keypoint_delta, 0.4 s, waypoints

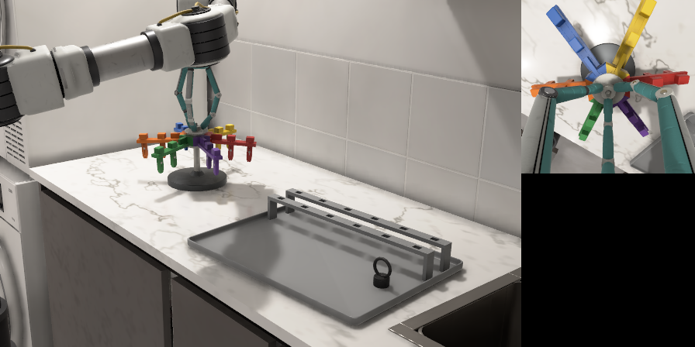R -158 440 1734, 0 100 -2, 75 -1 -66, 19, tips 0 -16 199, 14 8 199, -13 8 199. Base. Camera 588, 0 31 95, 100 0 0

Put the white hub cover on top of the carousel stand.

R500503500496499503503499497t500497500i503501500m499501500
